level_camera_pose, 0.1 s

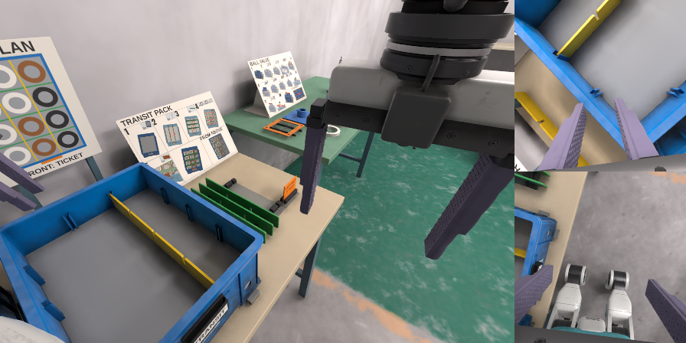R 127 204 186, 0 100 0, 89 0 -47, 128. L -508 346 387, 18 96 20, 28 15 -95, 40. Base. Camera 1292, 0 58 81, 100 0 0
R532551297500600500589500453128 L373587347518596520528515405040 B500500500

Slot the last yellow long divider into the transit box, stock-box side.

L361588348516595526543517411040
